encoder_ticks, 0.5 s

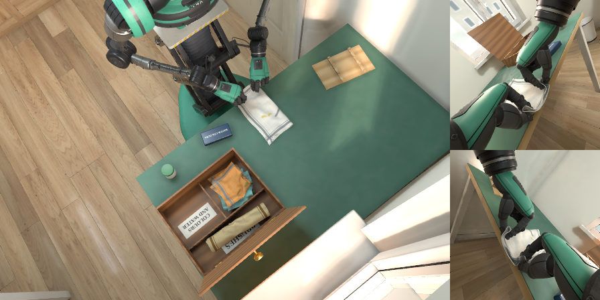R joints -21 18 -28 123 9 -42 -8, 320 -17 819, 20 15 -97, 76 61 25, 0, tips 15 40 125, 24 51 126, 9 52 126, -10 40 60, -21 40 54. L joints -5 49 -44 126 2 -36 31, 319 69 820, 20 -13 -97, -77 59 -24, 0, tips 16 -37 126, 25 -49 125, 9 -50 127, -10 -43 56, -22 -42 51. Torso joints 336. Base. Camera 960 -348 2203, -34 11 -93, 58 81 -12
1807,2252,1729,3446,2155,1566,1953,0,15,40,125,24,51,126,9,52,126,-10,40,60,-21,40,54,1986,2602,1542,3480,2069,1635,2396,0,16,-37,126,25,-49,125,9,-50,127,-10,-43,56,-22,-42,51,336,0,0,2048

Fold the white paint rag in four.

1807,2297,1732,3461,2208,1628,1936,0,17,64,115,20,37,120,6,41,120,-11,43,56,-22,42,51,2003,2611,1545,3502,2094,1611,2391,0,18,-64,115,20,-38,120,4,-37,119,-10,-43,56,-22,-42,51,336,0,0,2048
